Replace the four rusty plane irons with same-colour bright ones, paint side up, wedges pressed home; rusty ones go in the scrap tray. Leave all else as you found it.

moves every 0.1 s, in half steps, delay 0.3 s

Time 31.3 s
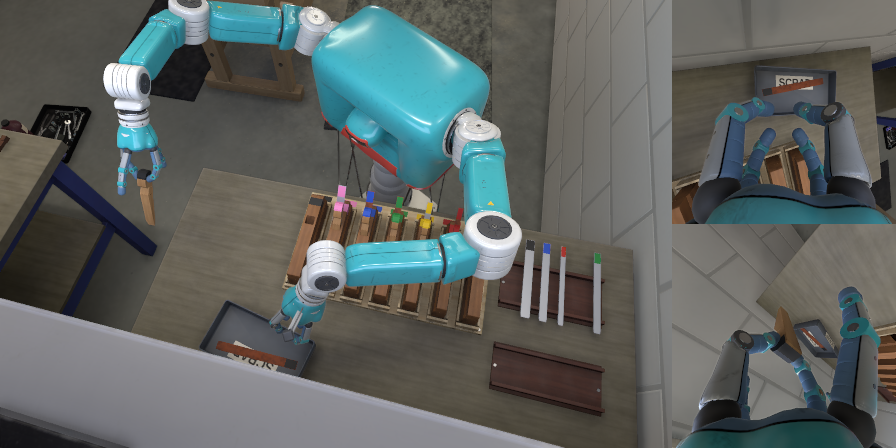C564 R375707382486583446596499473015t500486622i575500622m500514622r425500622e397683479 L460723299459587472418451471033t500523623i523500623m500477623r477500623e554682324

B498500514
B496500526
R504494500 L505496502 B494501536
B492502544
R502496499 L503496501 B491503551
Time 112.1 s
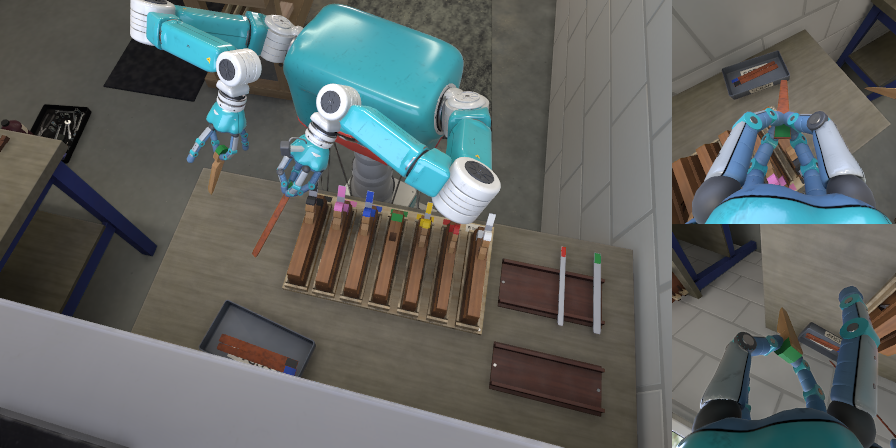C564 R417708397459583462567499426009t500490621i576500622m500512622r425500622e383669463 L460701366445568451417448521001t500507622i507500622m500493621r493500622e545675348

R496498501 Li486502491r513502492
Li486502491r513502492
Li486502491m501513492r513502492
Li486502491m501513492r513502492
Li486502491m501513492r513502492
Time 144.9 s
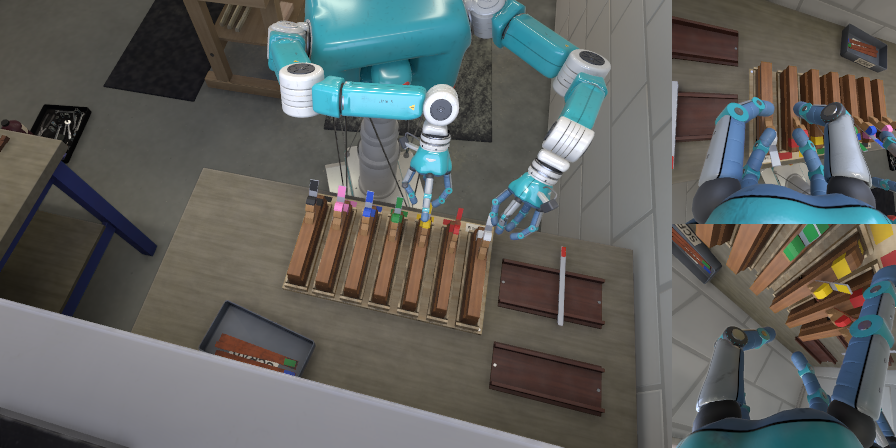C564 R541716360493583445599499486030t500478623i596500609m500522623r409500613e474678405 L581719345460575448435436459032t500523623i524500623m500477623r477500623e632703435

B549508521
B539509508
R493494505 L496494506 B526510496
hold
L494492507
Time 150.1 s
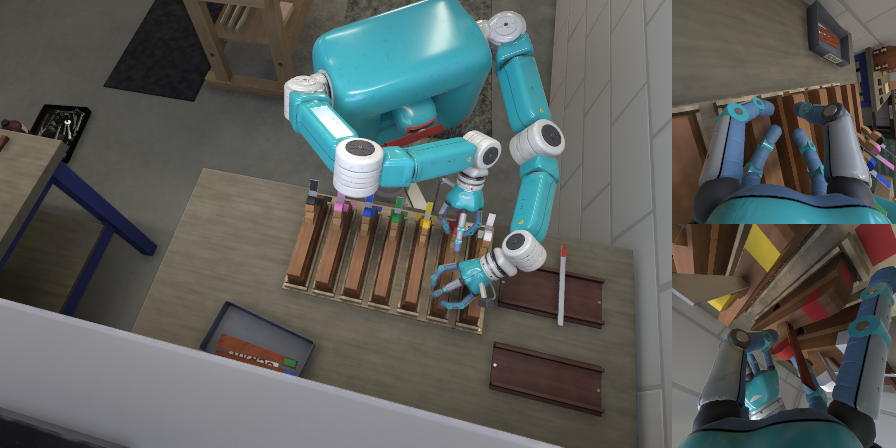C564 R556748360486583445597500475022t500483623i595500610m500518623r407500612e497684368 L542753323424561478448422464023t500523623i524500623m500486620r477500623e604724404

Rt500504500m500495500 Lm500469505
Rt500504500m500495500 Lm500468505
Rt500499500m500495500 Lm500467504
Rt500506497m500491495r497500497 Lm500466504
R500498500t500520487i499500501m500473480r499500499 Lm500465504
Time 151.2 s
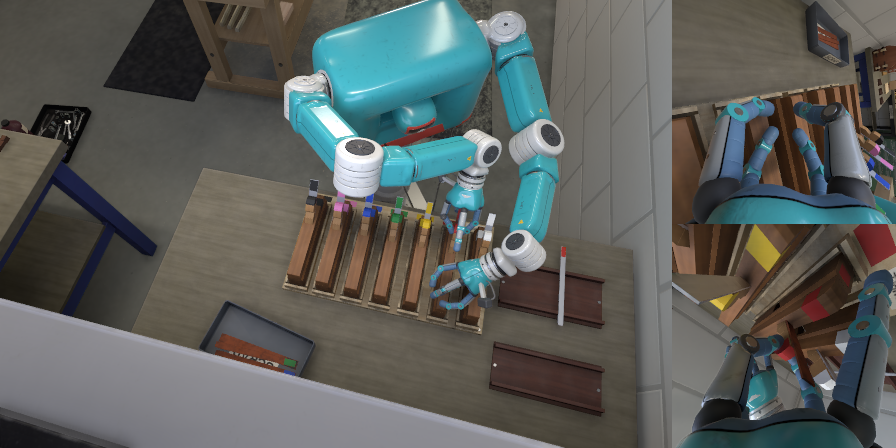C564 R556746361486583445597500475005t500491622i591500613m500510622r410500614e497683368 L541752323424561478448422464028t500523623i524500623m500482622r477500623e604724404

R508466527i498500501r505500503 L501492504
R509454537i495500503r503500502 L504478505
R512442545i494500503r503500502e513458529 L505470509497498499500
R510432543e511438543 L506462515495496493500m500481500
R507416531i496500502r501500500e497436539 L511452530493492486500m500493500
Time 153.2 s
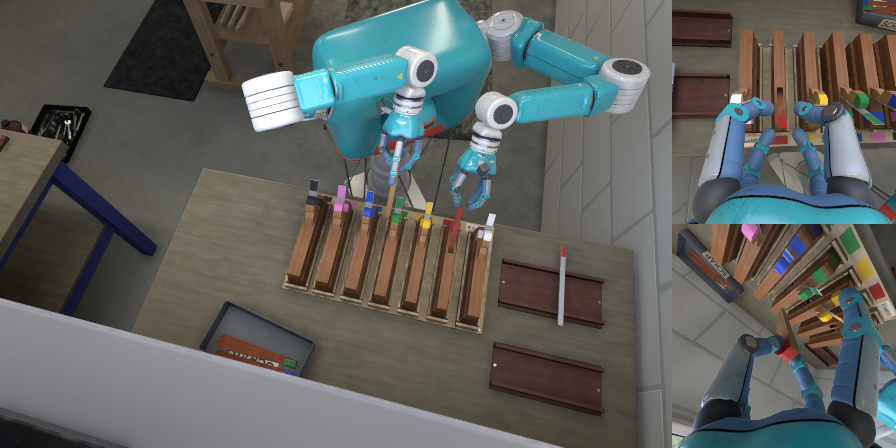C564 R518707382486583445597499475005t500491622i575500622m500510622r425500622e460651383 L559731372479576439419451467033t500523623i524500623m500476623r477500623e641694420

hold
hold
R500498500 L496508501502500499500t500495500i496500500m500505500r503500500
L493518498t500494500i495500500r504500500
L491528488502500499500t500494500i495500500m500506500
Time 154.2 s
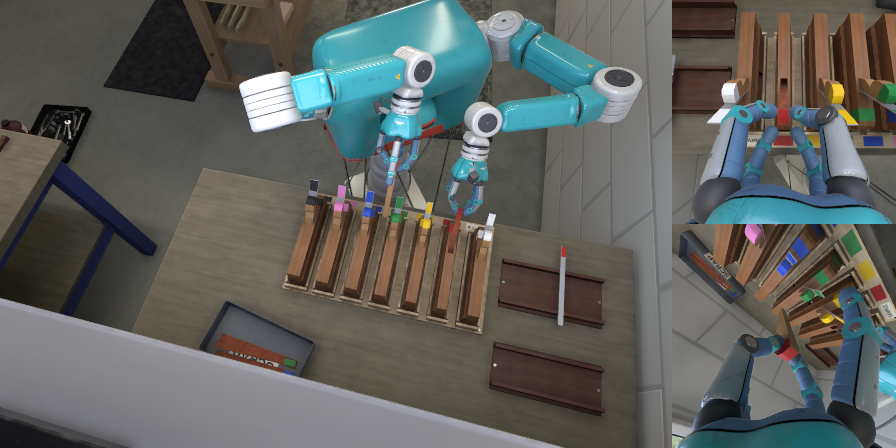C564 R518707382486583446597500474005t500491622i575500622m500510622r425500622e460651383 L558741371483577438418454466021t500516624i519500623m500482624r480500623e638699417

Li494500500r506500500
Rm500459454 Lt500497498i497500498m500503498r503500498
Lt500499499i497500499m500501499r504500499
Lt500499499i497500499
Lt500499499
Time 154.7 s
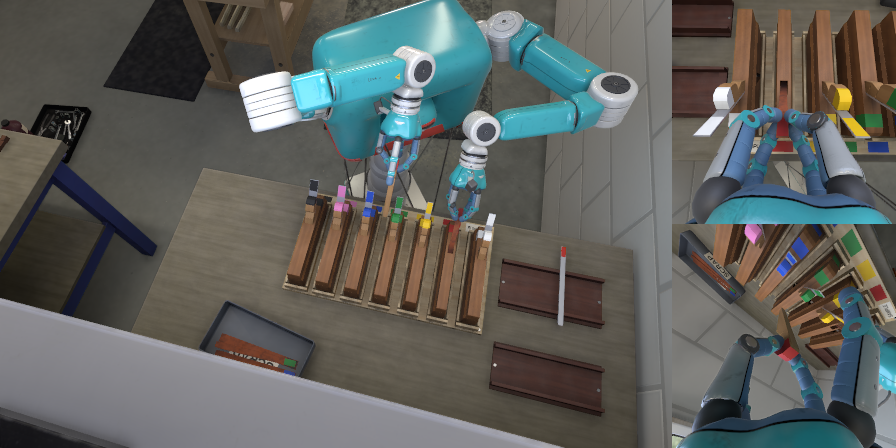C564 R518707382486583446597500474005t500491622i575500622m500510622r425500622e460651383 L557744369483577438418454466006t500510624i512500624m500490624r488500624e637701416

Lt500496498i496500498m500504498r503500498
L501490508t500493496i491500495m500509495r507500495
L504480518t500491496i489500493m500512494r510500494
L505466526t500494497i491500495m500509495r507500496
L507456531i493500496r506500497
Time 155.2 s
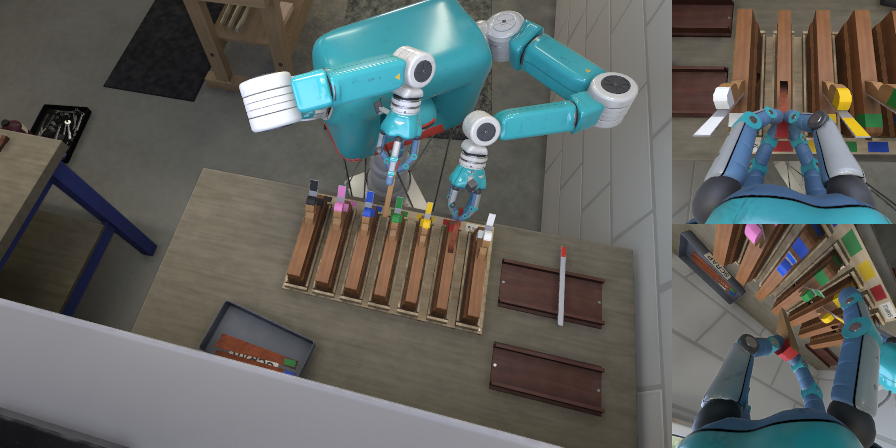C564 R518707382486583446597500474005t500491622i575500622m500510622r425500622e460651383 L557744369483577438418454465004t500509623i510500623m500492623r491500622e637701416

L510446543m500508496
L510436552t500496498i494500497m500507497r505500498
L512430555e515446529
L513428553i495500497m500507496r504500498
L509422535496500500500m500506496
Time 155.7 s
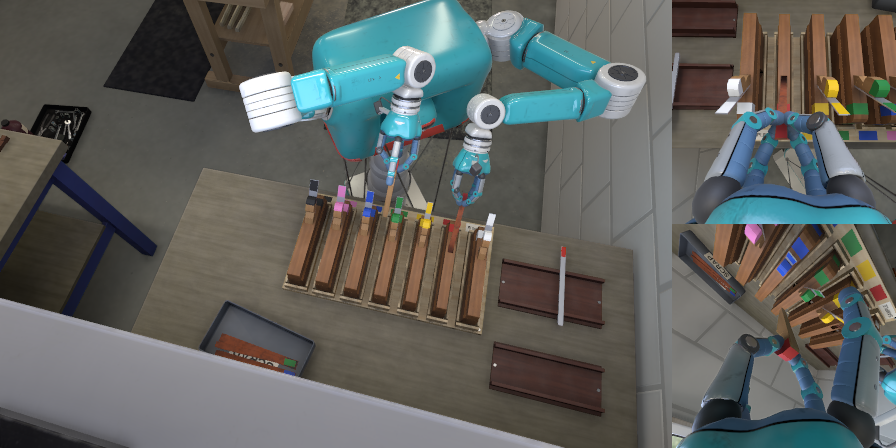C564 R518707382486583446597500474005t500491622i575500622m500510622r425500622e460651383 L559733378483577438418454466002t500507622i508500622m500492622r492500622e641693420

L503414514490500502500t500497498i496500498m500505497r503500498
L498412494487500505500
L495418481487500505500i495500497m500507496
L493440481488500502500t500497498i492500496m500508496r504500498
L496464489492500501500t500496498i491500495m500510495r505500497
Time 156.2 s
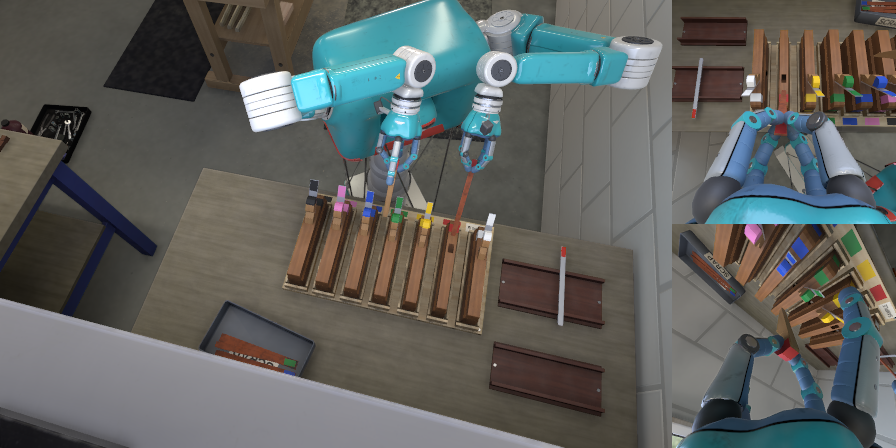C564 R518707382486583446597500474005t500491622i575500622m500510622r425500622e460651383 L562713386483573434418452468003t500507622i509500623m500491623r492500622e643680427

L499480496t500495498i490499495r506499497
L500490500498500501500m500511494r507499497
Lr507499497
Li491499495m500510495r506499497
Rt500529475m500459453 Lt500497498i493499496m500508496r503499498
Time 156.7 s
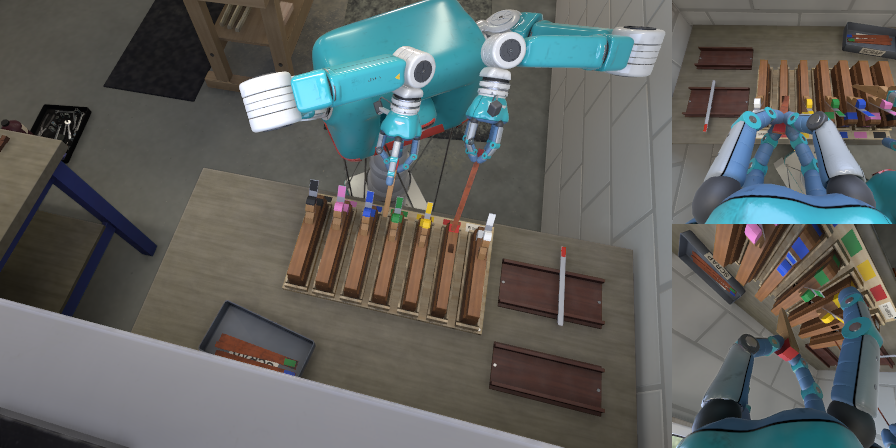C564 R518707382486583446597500474005t500491622i575500622m500510622r425500622e460651383 L561702383481568429419448471002t500507622i509500622m500492622r492500621e642677428

Lt500498499i494499497m500506497r502499499 B500500496
Lt500499499i495499497r501499499 B501500488
Li495499497m500505497r501499499 B502500478
L496498501i495499497r501499499 B502499469
Li494499497m500507496r502499499 B503498461
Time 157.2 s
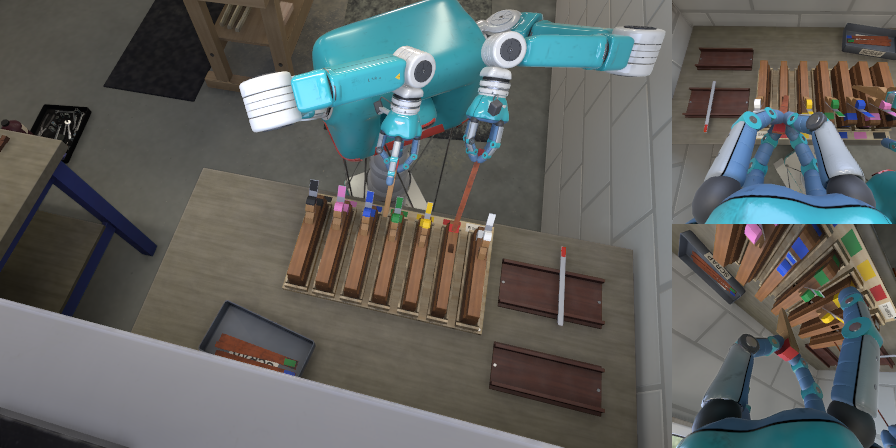C564 R518707382486583446597500474005t500491622i575500622m500509622r425500622e459651383 L560701382481568429419448472002t500507623i509500623m500492623r492500622e642677427

Lt500497498i492499495m499509495r504499498 B504497454
R497498499 Lt500495497i490499494m499511494r506498497 B504496448
Li490498495m499511494r506498498 B505495442
Li489498494m499512493r507498497 B506493437
Lt500495497i488498493m499513492r507498496 B506490436
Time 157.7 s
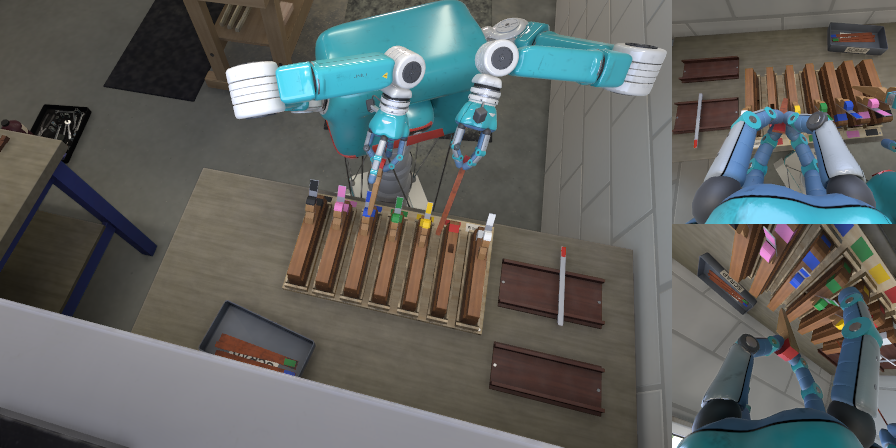C564 R509707383480583448593500463005t500491622i575500622m500509622r425500622e451651390 L551701378473568432417448481002t500507622i509500623m500492622r492500622e637677413

Li489498493r507498496 B505489433
Lt500495498i489498494m499513493r506498497 B505486433
Li489498494m499513493r506498497 B505484433
L498498501i489498494r507498497 B504481431
Lt500496498i489498494m499512493r506498497 B503479433
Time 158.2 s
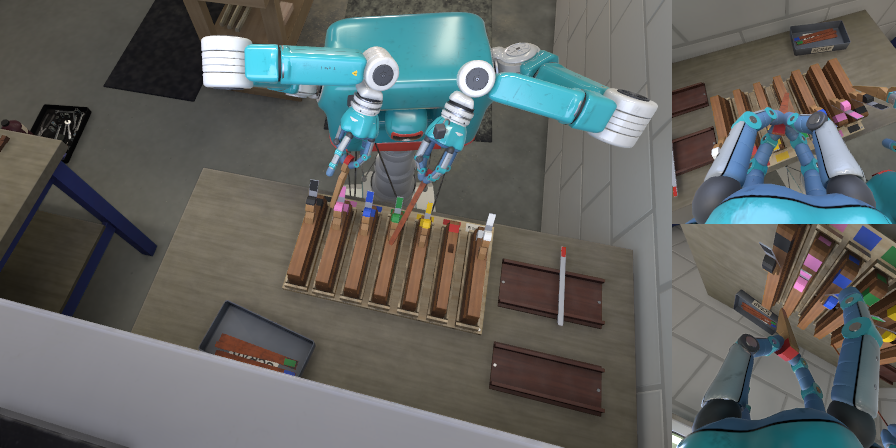C564 R490707387467583455580500440005t500491622i575500622m500509622r425500622e436651410 L530702371456568442415448504001t500507622i508500622m500492622r493500621e622677382

R501498502 Lt500497498i491498495m499510494r505498498 B503476432
Lt500498499i492498496m499509495r503498499 B504473436
Lt500499499i493498496m499508495r502498499 B504470439
Li494498497m499507496r502498499 B505468445
L503496501t500499500i495498497m499507496r502498499 B506466444
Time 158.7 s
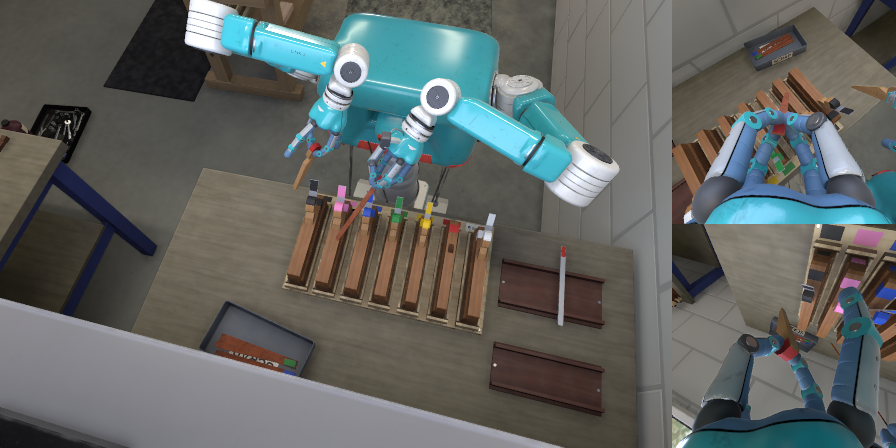C564 R469707399453583469555500417005t500491622i575500622m500509622r425500622e425651441 L501701371439568460421448532001t500507622i509500622m500492622r492500622e588677348

Li494498497m499507496r502498499 B507463449
Lt500498499i493498496m499510495r503498498 B508461458
Li493498496m499508496r502498499 B509460459
Lt500499499i494498497m499507496r502498499 B509458472
Li495498497m499506497r501499499 B508457480
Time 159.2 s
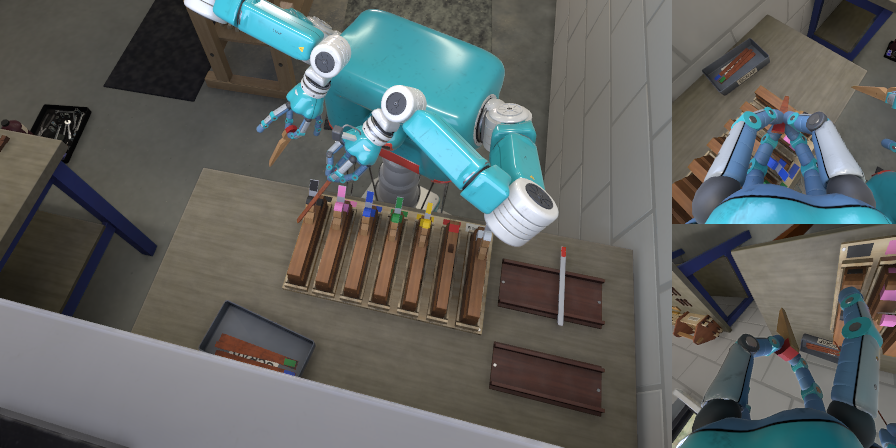C564 R457707411448583480535499406005t500491622i575500622m500509622r425500622e424651459 L482701376431568475430448549002t500507623i509500623m500492622r492500622e566677335

Li494498497m499507496r502499499 B507456489
Lt500498499i493498496m499509495r503498499 B507454499
Li492498496m499509495r505500498 B505454503
R503496501t500529476m500459452 L503496503t500497499i492498495m499510495r505500497
Li491498495
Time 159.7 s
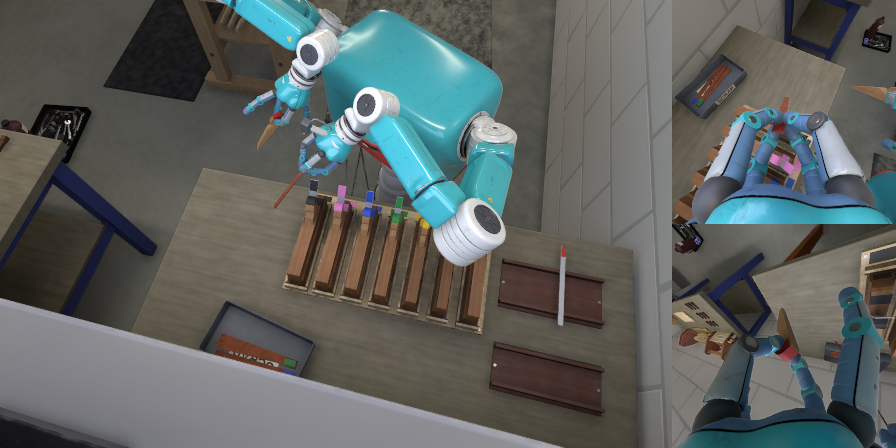C564 R450707420445583489518499402005t500491622i575500622m500509622r425500622e426651473 L468702382428568487440448561002t500508622i509500623m500492622r492500622e544677328

Li492497496m499508496
L501498502t500498499i493497496r504500498
Lt500499499i494497496m500507496r503500498
Li494498497r502500499
Li495498497m500506497
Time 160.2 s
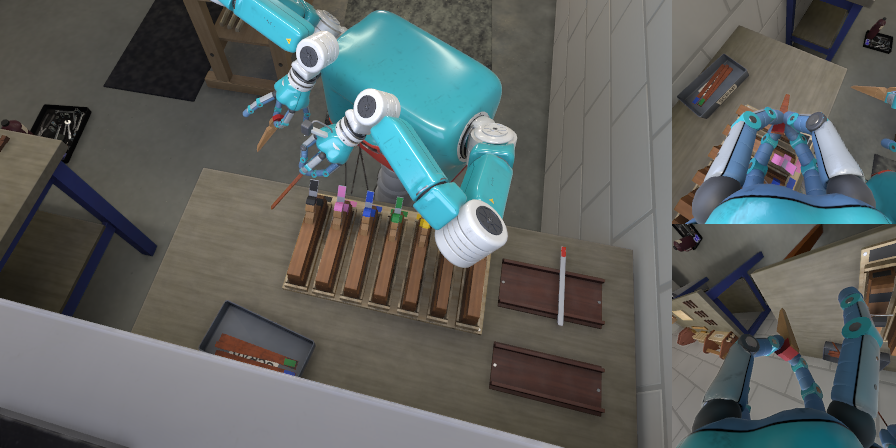C564 R450707419445583489519500402005t500491622i575500622m500509622r425500622e425651471 L469701381428568486439448560002t500507623i509500622m500492622r493500621e545677327

Li493498497m500508496r503500499
Lt500497499i491497496m500509495r505500498
Li491497495m500510494r506500497
L499498498i491497495 B500500500
L493502492502496499500t500498499i492497496m500508496r504500498
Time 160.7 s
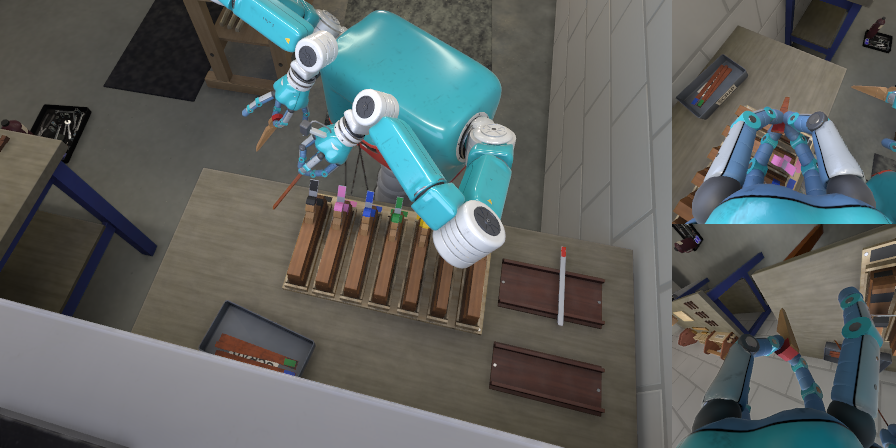C564 R450707419445583489519500402005t500491622i575500622m500509622r425500622e425651472 L469702381428568486439448560002t500507622i509500622m500492622r492500622e545677327

L485506482504492499500t500499499i494497496m500507496r503500498
R504498500 L474510458508482497500i495497497m500506497r502500499
R502498495500498500500 L462518437514476497500t500500499i495498497
L453522430516472496500i494498497
R501496504500500500500 L445522426516470496500t500498499i493498496m500508496r504500498
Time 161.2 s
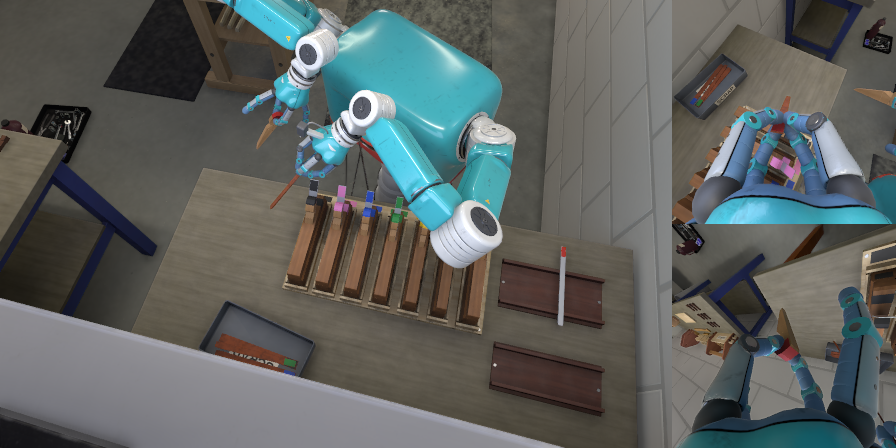C564 R450707420445583489518499402005t500491622i575500622m500509622r425500622e426651473 L467702380429569486438448558002t500507623i509500623m500492622r493500622e544678327

L441524426515470494500t500496498i490497494m500511494r506500496
R499498503500502500500 L439526422515468494500t500494497i488497493m500513492r509500495
R500498504 L442524423516468496500i487497493m500514492r509500495
L444522423516470496500i488497493
L444522423516470496500t500496498i489497494m500512493r507500496
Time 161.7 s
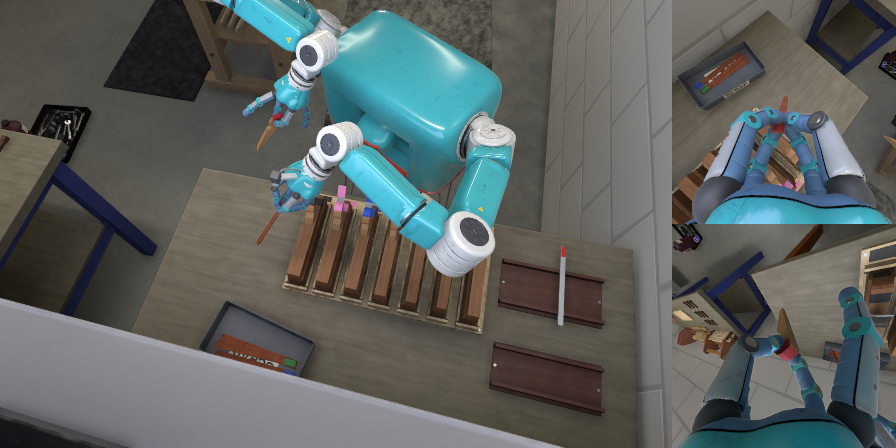C564 R450707419445583489519500402005t500491622i575500622m500509622r425500622e425651472 L452710357438575477422445529002t500507622i509500622m500492622r493500621e539687326

L443524421516468496500i489497493m500513492r508500495
L441524421514468497500t500495498i488497493m500514492r509500495
L444522423514470497500t500494497i487497492m500515491r510500494
R503498501 L448520429514472497500i486497492r511500494
L456516439512476498500t500495497i487497492m500514491r510499494
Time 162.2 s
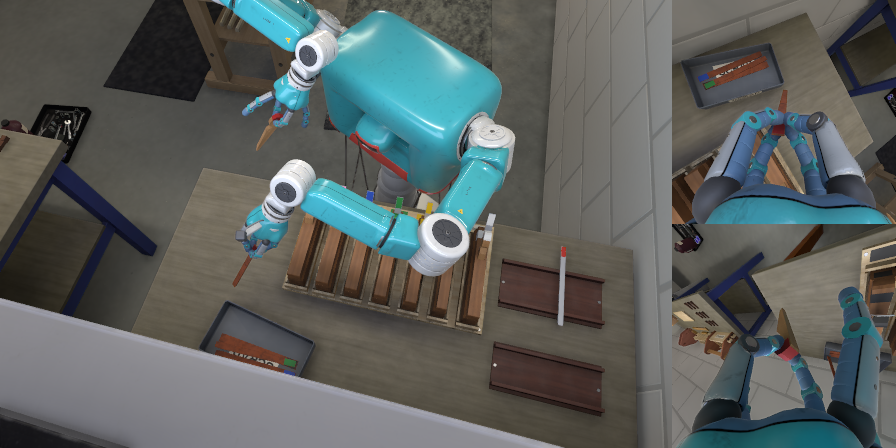C564 R450707419445583489519500402005t500491622i575500622m500509622r425500622e425651472 L437717338448581473416446499001t500507622i508500622m500492622r493500621e531691329

L470510458508482499500t500496498i489497493m500513492r508499495
L482504475504488499500i490497494m500512493
L494498489t500498499i492497496m500510495r506499497
L499496498t500499500i494497497m500508496r503500499
Li494497497
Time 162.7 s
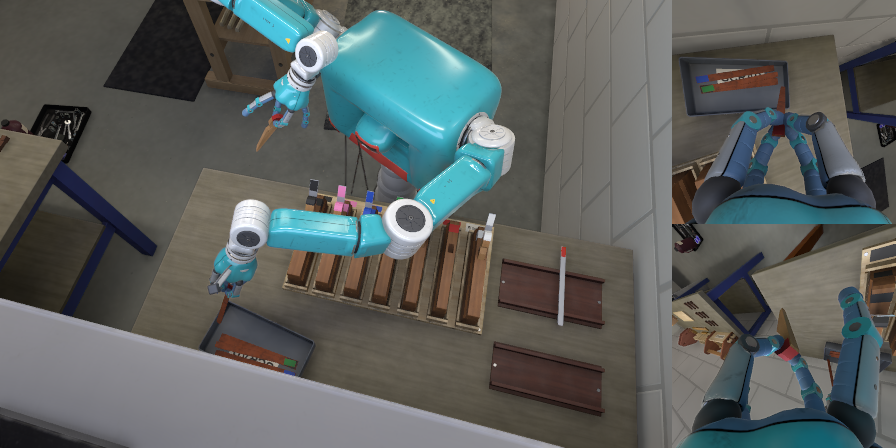C564 R450707419445583489519500402005t500491622i575500622m500509622r425500622e425651472 L424723320458586472417451473000t500506622i508500622m500493622r494500621e517694339

Lt500497498i495497497m500507496r503500498
L500498500t500498498i496498498m500505497r502500499
L499510496t500499499i497498498r501500499
L497524492i496498498
L493538486t500497499i494498497m500508496r504500498
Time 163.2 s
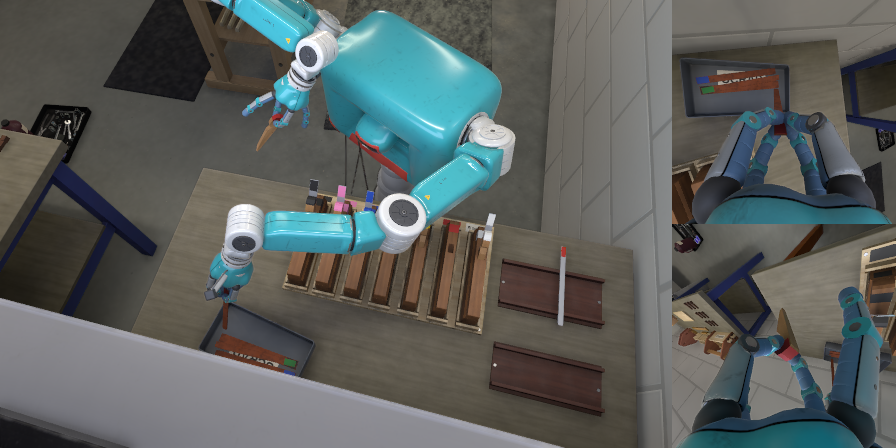C564 R450707419445583489519500402005t500491622i575500622m500509622r425500622e425651472 L423723319459587472417452471001t500507623i509500622m500492622r493500622e515694341

L493544481501500502500t500496498i492498496m500510495r505500497
L513548476i492497496r506500497
L535546472i492497496r505500498
L550540469i493497496m500508495r504500498
L557538468i494497497m500508496
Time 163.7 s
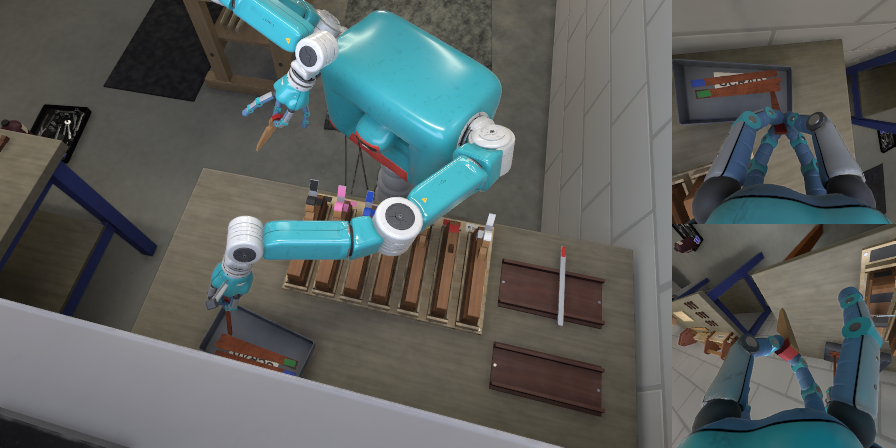C564 R450707419445583489519500402005t500491622i575500622m500509622r425500622e425651472 L422733315459587472418451471001t500507622i509500622m500492622r493500621e516700339

L557540468i494498497m500507496r503500498
L555544469i495498497
Rm500459451 L550548469i495498497
L544552469t500498499i495498498m500508496
L538554469i494498497
